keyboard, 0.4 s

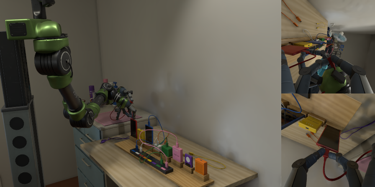R -86 570 1815, 40 89 21, -82 25 51, 53, tips 0 -15 145, 12 103 128, -12 5 142. L -82 481 1843, 54 32 -77, 14 -95 -29, 51, tips 0 15 143, 12 -104 128, -12 -2 142. Base. Camera 748, -1 23 97, 100 5 0

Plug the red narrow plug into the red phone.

R> d1 f3 q2 x15 L> x15
